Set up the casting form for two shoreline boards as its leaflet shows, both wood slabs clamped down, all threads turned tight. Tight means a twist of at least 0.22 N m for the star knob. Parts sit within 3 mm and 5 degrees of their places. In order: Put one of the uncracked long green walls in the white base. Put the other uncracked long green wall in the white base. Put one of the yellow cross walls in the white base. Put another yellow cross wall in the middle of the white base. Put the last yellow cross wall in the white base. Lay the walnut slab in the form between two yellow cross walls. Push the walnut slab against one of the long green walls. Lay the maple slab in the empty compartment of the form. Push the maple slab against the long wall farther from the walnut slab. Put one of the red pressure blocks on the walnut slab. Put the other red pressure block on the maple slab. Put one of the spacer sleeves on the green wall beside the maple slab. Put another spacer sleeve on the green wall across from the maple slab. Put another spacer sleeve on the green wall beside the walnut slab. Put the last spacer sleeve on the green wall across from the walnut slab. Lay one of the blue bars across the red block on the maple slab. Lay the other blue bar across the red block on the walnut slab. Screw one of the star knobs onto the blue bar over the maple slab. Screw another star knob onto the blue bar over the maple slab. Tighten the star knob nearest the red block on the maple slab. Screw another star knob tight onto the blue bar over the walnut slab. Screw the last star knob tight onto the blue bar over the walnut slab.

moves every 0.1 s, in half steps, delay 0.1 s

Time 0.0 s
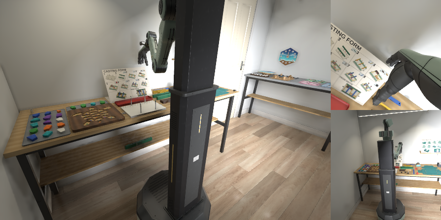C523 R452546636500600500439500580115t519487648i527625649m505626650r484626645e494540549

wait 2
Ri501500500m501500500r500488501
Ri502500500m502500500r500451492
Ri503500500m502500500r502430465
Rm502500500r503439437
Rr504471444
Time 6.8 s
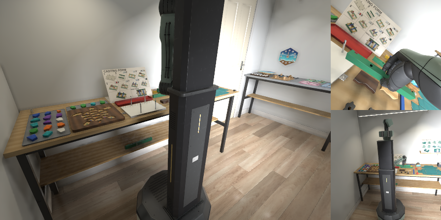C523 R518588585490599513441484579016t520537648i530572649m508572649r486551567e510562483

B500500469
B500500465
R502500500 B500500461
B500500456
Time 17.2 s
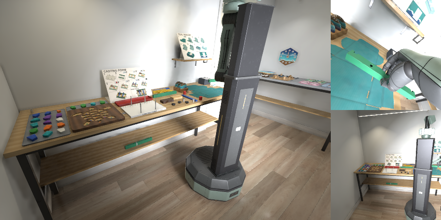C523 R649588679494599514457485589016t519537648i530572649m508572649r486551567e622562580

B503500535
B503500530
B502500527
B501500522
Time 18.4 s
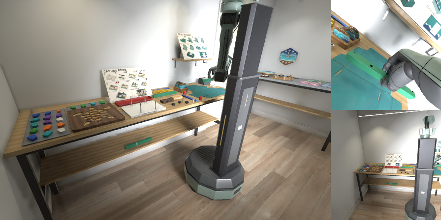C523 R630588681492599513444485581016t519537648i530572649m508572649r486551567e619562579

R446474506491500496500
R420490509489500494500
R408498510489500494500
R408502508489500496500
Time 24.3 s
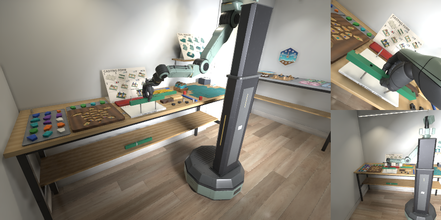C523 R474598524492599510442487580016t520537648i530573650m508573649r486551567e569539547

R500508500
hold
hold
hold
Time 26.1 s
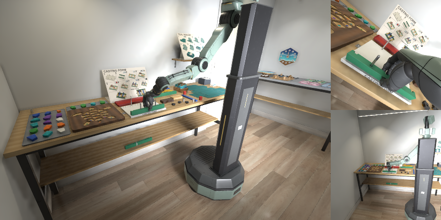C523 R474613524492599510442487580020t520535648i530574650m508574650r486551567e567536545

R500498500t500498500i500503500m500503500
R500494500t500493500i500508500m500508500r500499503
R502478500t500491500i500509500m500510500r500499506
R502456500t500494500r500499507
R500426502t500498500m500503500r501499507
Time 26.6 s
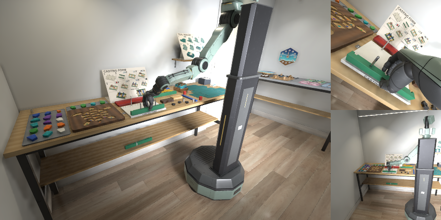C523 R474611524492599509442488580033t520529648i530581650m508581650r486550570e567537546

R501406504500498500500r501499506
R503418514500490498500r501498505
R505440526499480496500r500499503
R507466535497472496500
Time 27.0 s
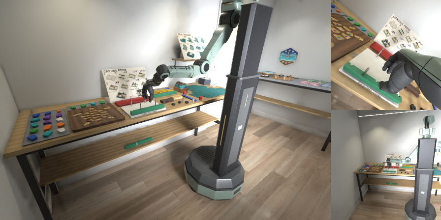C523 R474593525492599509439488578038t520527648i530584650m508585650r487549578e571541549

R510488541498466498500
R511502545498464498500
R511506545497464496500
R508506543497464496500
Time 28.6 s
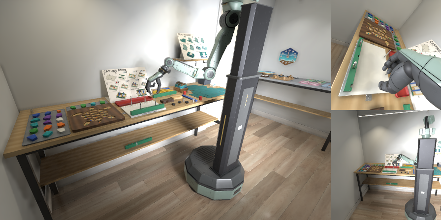C523 R483593563502600500402501479038t520527648i530584650m508585650r487548580e593558583

R508506541501464494500
R508506541501464496500
R508506541503464495500
R508506539503464495500
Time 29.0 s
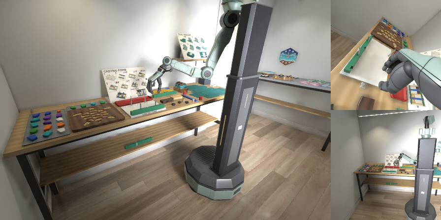C523 R485594570505600501411505455038t520527648i530584650m508585650r487548580e590557586

R508506539504464497500
R510508539504466497500
R508506539503466495500
R508504539503464495500
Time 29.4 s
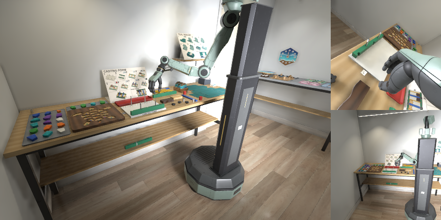C523 R487596581506600506429508430038t520527648i530584650m508585650r487548580e583555591

R508506539504464497500
R508508539504464497500
R510508539506464497500
R510506539506464497500
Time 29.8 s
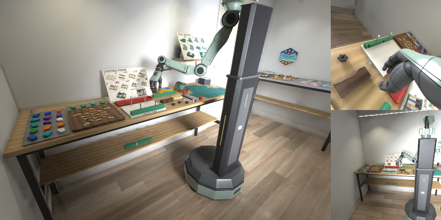C523 R489598590506599510452512413038t520527648i530584650m508585650r487548580e577551595

R507506537504466497500
R507508537504466497500
R507508537506464499500
R507508537506464499500
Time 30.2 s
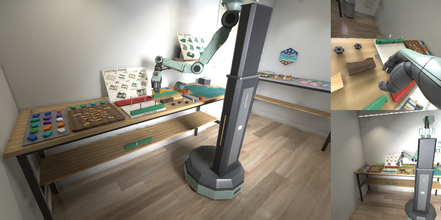C523 R490599597504599514474515405038t520527648i530584650m508585650r487548580e573549598

R509508537504464499500
R507508537504464499500
R507508537506466499500
R507508537506466501500
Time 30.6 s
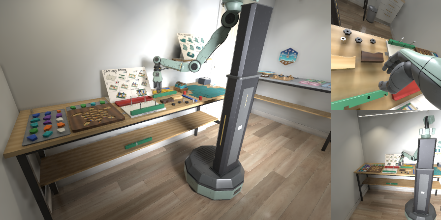C523 R492601606500598518502518402038t520527648i530584650m508585650r487548580e568545601

R509508537504464501500
R509508537504464501500
R507508537506464501500
R507512537506464501500
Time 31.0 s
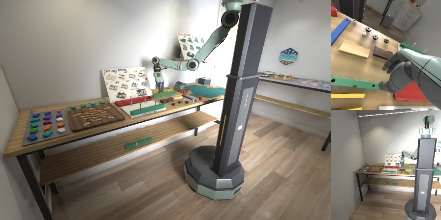C523 R493603615493598521528522407038t520527648i530584650m508585650r487548580e565543604

R507514537504466501500
R506520529502472502500
R504524522502480502500
R504520511502490502500
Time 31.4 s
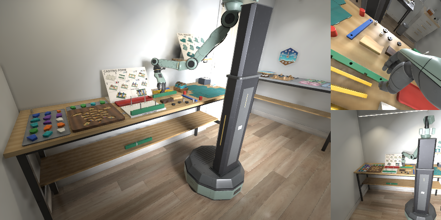C523 R494607623486597521553525419038t520527648i530584650m508585650r487548580e563541606

R501510504
R500502500502498500500
R500500500
R502500500500500500500
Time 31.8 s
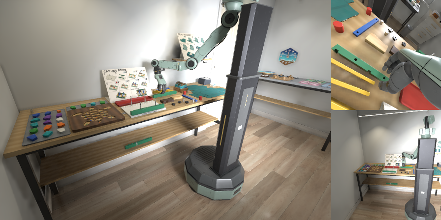C523 R495609624485597521555526421038t520527648i530584650m508585650r487548580e563541606

hold
R500500502
hold
R500502500i501498500m500499500
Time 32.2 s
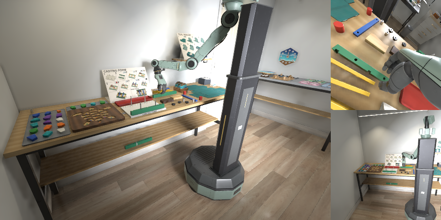C523 R495610624485597521555526421038t520527648i530584650m508585650r487548580e563541606

R500512500t500504500i501494500m500495500
R500524502i500494500
R501526504t500504500i500494500m500495500
R502522502t500503500i500494500m500495500
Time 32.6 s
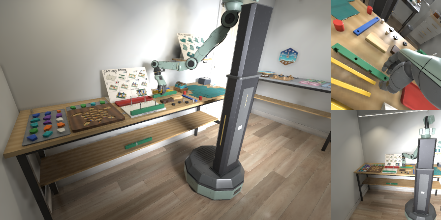C523 R495612624485597521555526421031t520530648i531580650m508581650r487548580e563541606

R500518500t500503500i500494500m500495500
R500514500t500503500i500498499m500495500
R500508500t500504500m500495500
R500506500t500499500i500501500m500495500
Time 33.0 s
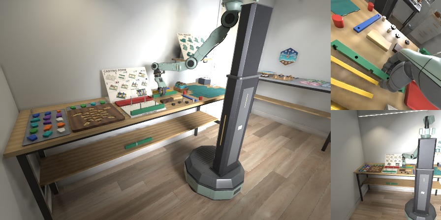C523 R495617625485597521555526421022t520533649i531574650m508574650r487548580e562540606

R500504500t500503499i500499500m500499499
Rt501517496i499493498m500494497r500500498
Rt503529491i498487496m500490495r500500496
Rt503532489i498486495m499486494
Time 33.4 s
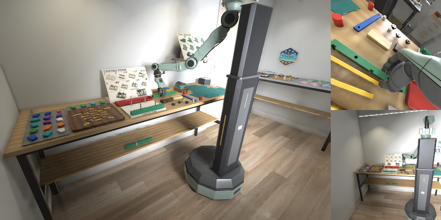C523 R495617625485597521555526421019t520535648i531573649m508573649r487548579e562540606

R500488500m499486493r500500496
R500474500t503530489i497484495m499484493r500500497
R500460498500502500500r500500497
R499452494500504500500i497484494r500501497
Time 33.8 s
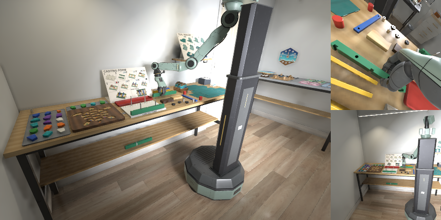C523 R495615625485597521555526421017t520537648i531573650m508573649r487549574e562541606

R497454493500504500500
R495468493500504500500r500501497
R495482495
R498492498500502498500r500501497
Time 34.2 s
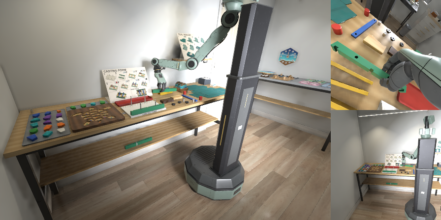C523 R494606623485597521553526419016t520537648i530573650m508573650r487550571e563541605

R500496500
hold
R502498500r500501499
R502498500502500500500
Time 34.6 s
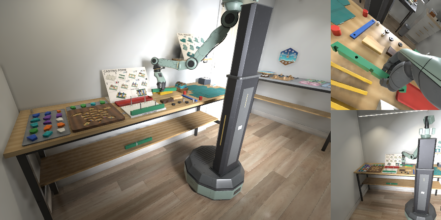C523 R494604623486597521552525419016t520537648i530573650m508573650r487551568e563541606

hold
hold
R495488493500512498500
R489478486500522498500
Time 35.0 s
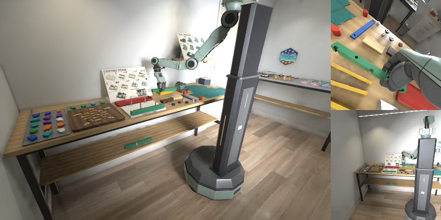C523 R494604623487597522551526418016t520537648i530573650m508573650r487551568e563541605

R486478480500530498500
R488484478500534498500
R486486478500534500500
R485488476498534500500
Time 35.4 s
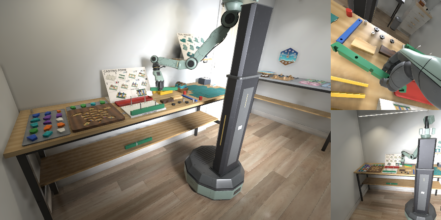C523 R491600619492597524534525409016t520537648i530573650m508573650r487551568e562541605

R485490476498536498500
R486490478498536498500
R486490478498534500500
R486492478498534500500
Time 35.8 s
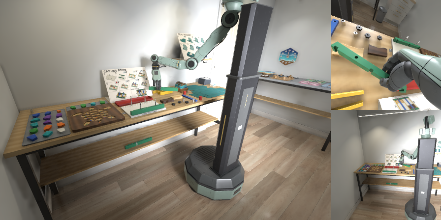C523 R488598614500597524507524403016t520537648i530573650m508573650r487551568e563541604

R486492478498536500500
R486490480498536498500
R486492480500536498500
R486492478500534500500
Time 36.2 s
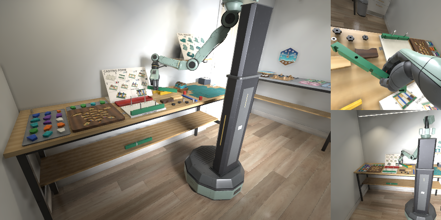C523 R485596609507597522481523405016t520537648i530573650m508573650r487551568e564543603

R486492478498534500500
R486492478498534500500
R486492478498536500500
R486492480498536500500t502529489
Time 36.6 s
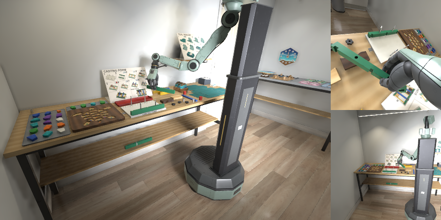C523 R482595604513597519456522413016t520537648i530573650m508573650r487551568e566544600

R486492480498534500500
R486492478498534500500
R486492478498536500500
R488492480498536502500
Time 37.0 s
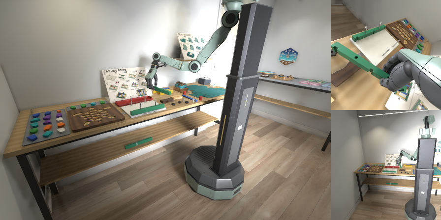C523 R479593599517598513433521428016t520537648i530573650m508573650r487551568e568546598

R488492480498534502500
R486492480498534500500
R486492480498534500500
R488492478498534502500
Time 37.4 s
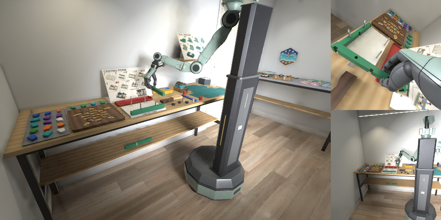C523 R475592594519598506415520452016t520537648i530573650m508573650r487551568e571548594

R488492478498536502500
R488490480498536500500
R488490480498534500500
R486492480498534502500
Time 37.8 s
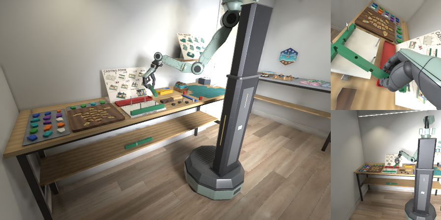C523 R473590589519598500405519474016t520537648i530573650m508573650r487551568e572549592

R486492478500536502500
R488492478500536502500
R488492480498534502500
R490492480498534502500
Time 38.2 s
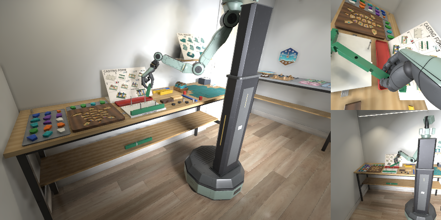C523 R470589584517598495402517501016t520537648i530573650m508573650r487551568e573550588

R488492480498536502500
R488492478498536500500
R488492478500534500500
R488494478500534502500
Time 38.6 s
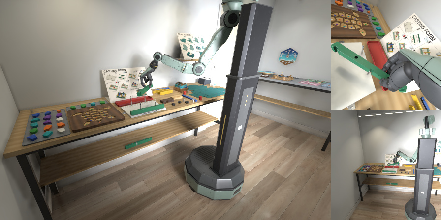C523 R467587579514598489406517531016t520537648i530573650m508573650r487551568e571549583

R488494478500536502500
R488494480500536502500
R488496480500536502500t501528489
R490500478500534502500
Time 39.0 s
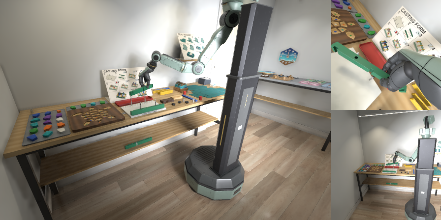C523 R464586575510599487416515553016t520537648i530573650m508573650r487551568e569547579

R490502478500534502500
R488504480500534502500
R490510482500528502500
R493516487500520502500
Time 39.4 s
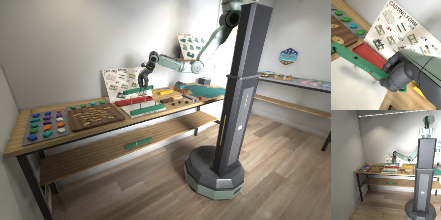C523 R461587569504599485435514575016t520537648i530573650m508573650r487551568e564543574

R497512493498512502500
R500504498
R500500500500502500500
R500500500
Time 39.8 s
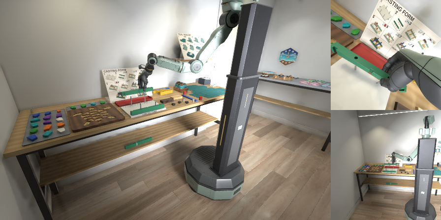C523 R460589568502599484441514580016t520537648i530573650m508573650r487551568e563543573

hold
hold
hold
R500508500498502500500
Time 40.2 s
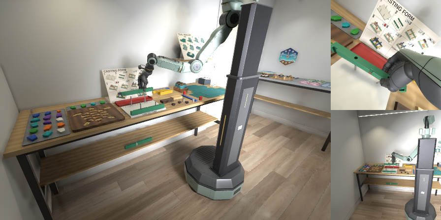C523 R460590568502599485442514580016t520537648i530573650m508573650r487551568e563542573

R500520500498504498500
R500520500
R500520498
R500534500
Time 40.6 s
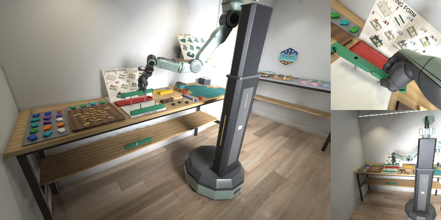C523 R460593568503599484443515581016t520537648i530573650m508573650r487551568e562542573

R502544500
R500530500
Rt503528490i499485494m499483491
R500510498
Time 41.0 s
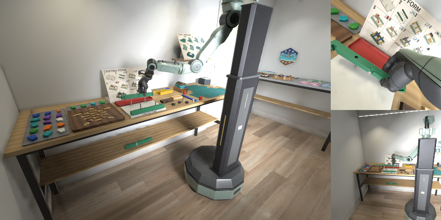C523 R460600568503599484443515581016t519536648i530572649m508572650r487551568e563542573

hold
R500508498i498487496m498484493
R499504496504500497500
R497500494507500495500
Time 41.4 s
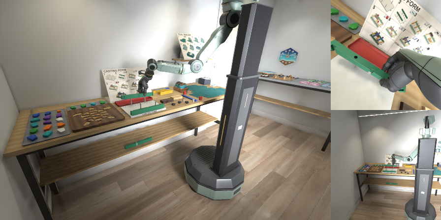C523 R460600568502599484444515581016t519536648i532571649m508572649r487551568e563543573

R497496494507500495500
R497494496505500495500
R497494496504500497500
R498494498
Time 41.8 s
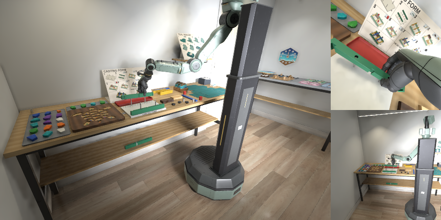C523 R460599568506599489445513582016t519536648i532571650m507572650r487551568e560540571

R498496498
R497498496
R497498494
hold
R499498494t505529490i497487495
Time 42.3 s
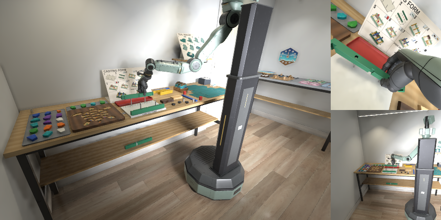C523 R460599568506599489445513582016t519536648i532571650m507572650r487551568e560540571

hold
R501498496
R502498498
hold
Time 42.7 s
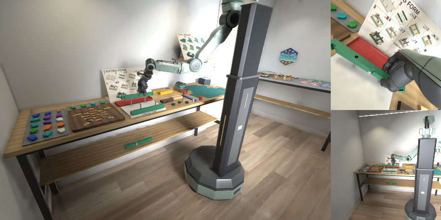C523 R460599567506599489445512582016t519537648i531572650m507572650r487551568e561540571

R500498500
hold
hold
R498500500
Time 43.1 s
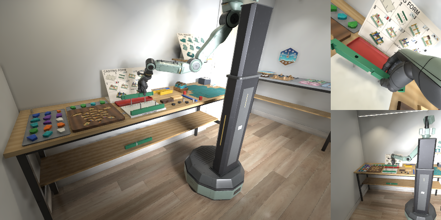C523 R460599568506599489444512582016t519537648i531572650m507572650r487551568e561541571

hold
R498500498
R500498498
R500500498
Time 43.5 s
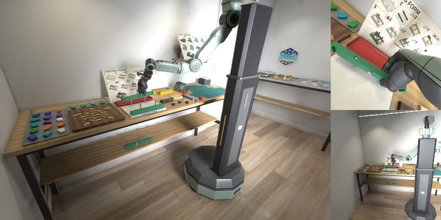C523 R459599567506599489444513582016t519537648i531572650m507572650r487551568e560540571

R500504498
hold
hold
hold
R500504500499500504500
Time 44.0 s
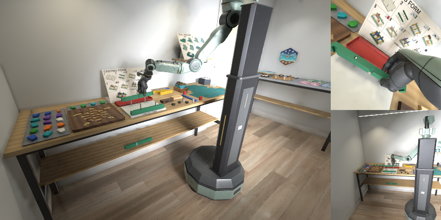C523 R459600567506599489444512582016t519537648i531572650m507572650r487551568e560540571

R502506500497498507500i497486494m499484491
R502504500497498507500
hold
hold
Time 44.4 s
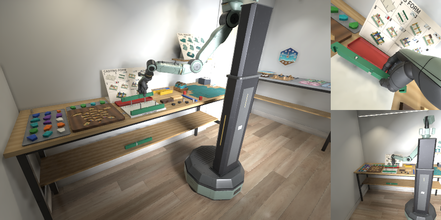C523 R460601567503599488443511581016t519536648i530572649m506572649r487551568e563542571

hold
R500530502498500500500
R500558502
R500556500498500502500t505529490i498485495m501485493
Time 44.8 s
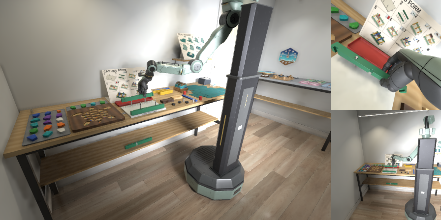C523 R459603567502599487443512581016t519536648i530572649m506572649r487551568e563542572

R500540500
R500524500
R500512500500500500500
R498506500
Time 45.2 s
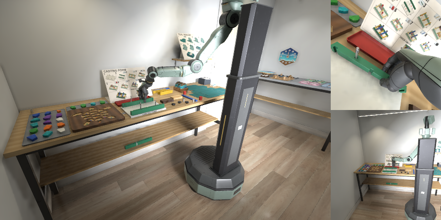C523 R460613568502599487443512581016t520536648i531572650m508572649r487551568e563542572

hold
hold
Rt503523493i498489496m499489495
R500502500t501508498i499496499m500496498
Rt500499500i500501500m500501500
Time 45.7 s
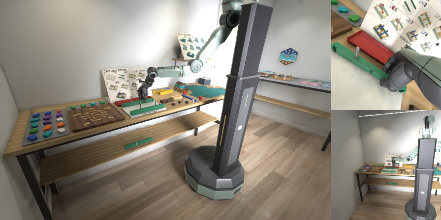C523 R459614568502599487443512581017t520536648i531571650m508571649r487551568e563542572

R500502500
Ri500501500m500501500
R500500500t501500500i500501500m500501500
Rt500498500i500503500m500503500
R500496500t500495500i500508500m500508500r500499503
